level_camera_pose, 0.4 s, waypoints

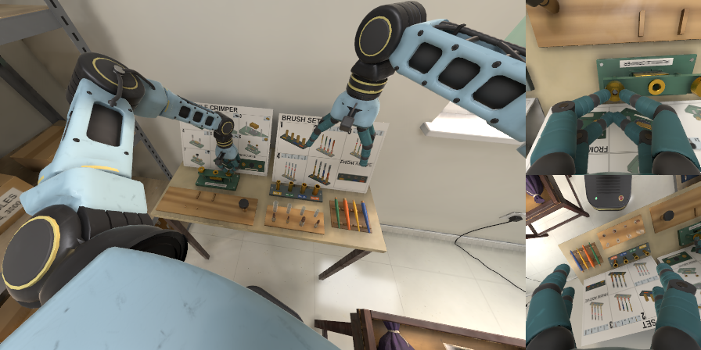R 183 292 321, 0 100 0, -86 0 51, 112, tips 19 -66 131, 19 66 131, -19 66 131, -19 -66 131. L -141 572 499, 0 100 -1, -98 0 22, 10, tips 18 15 129, 19 -11 128, -19 -4 130, -19 5 130. Base. Camera 661, 0 78 62, 100 0 0
R546573330500600500414500551112t500500500i500500500m500500500r500500500 L465643375500600499402500522010t500500500i500500500m500500500r500500500 B500500500

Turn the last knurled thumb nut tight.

R546573331500600500414500551112 L468646372500600500461500592000t500478489i500532479m500535472r500465472
